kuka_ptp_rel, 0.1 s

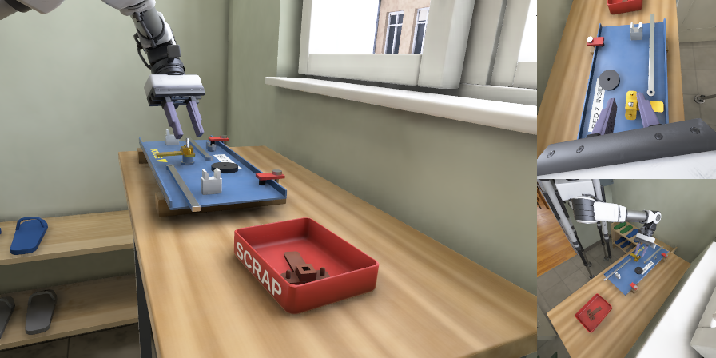R joints 8 118 -100 108 -85 105 147, 655 232 69, 37 -49 -79, -81 -59 -1, 36. Torso joints 541. Camera 789 -559 213, 4 96 -29, 100 -3 5

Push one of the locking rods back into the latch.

PTP_REL {A1 3.33, A2 -2.11, A3 3.64, A4 2.22, A5 -2.55, A6 -2.33, A7 -8.38}
